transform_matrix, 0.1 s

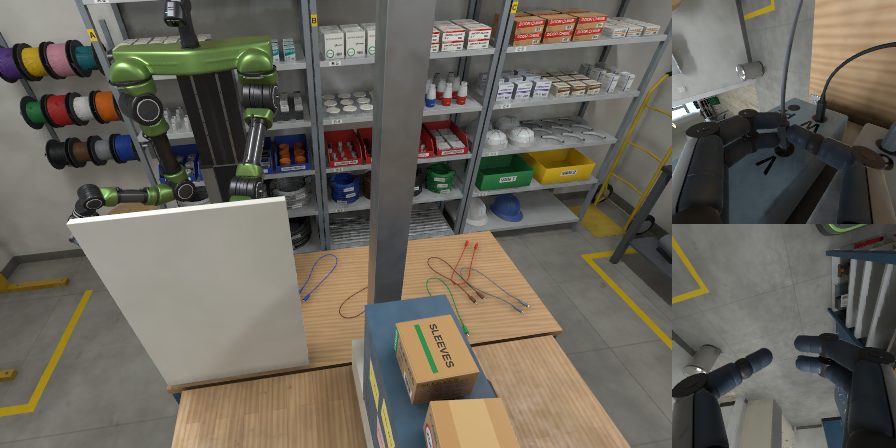R 302 -521 153, 22 -4 -97, 17 99 0, 21, tips 0 -20 130, 12 18 130, -12 18 130. L 736 -68 189, 13 -70 -70, 14 71 -69, 5, tips 0 11 127, 12 -11 130, -12 -10 131. Base. Camera 1505 327 1113, -78 9 -63, 14 99 -3
right matrix: -0.961 0.166 0.220 0.302 0.162 0.986 -0.037 -0.521 -0.223 0.000 -0.975 0.153; gripper: 0.021; thumb: 0.000 -0.020 0.130; index: 0.012 0.018 0.130; middle: -0.012 0.018 0.130
left matrix: -0.981 0.144 0.130 0.736 0.011 0.710 -0.704 -0.068 -0.194 -0.689 -0.698 0.189; gripper: 0.005; thumb: 0.000 0.011 0.127; index: 0.012 -0.011 0.130; middle: -0.012 -0.010 0.131
base: 0.000 0.000 0.000

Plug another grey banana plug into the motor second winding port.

right matrix: -0.961 0.166 0.220 0.302 0.162 0.986 -0.038 -0.521 -0.223 -0.001 -0.975 0.153; gripper: 0.022; thumb: 0.000 -0.020 0.129; middle: -0.012 0.019 0.130
left matrix: -0.980 0.145 0.134 0.747 0.009 0.710 -0.704 -0.068 -0.197 -0.689 -0.698 0.191; gripper: 0.000; thumb: 0.000 0.000 0.120; index: 0.012 -0.002 0.125; middle: -0.012 0.000 0.125
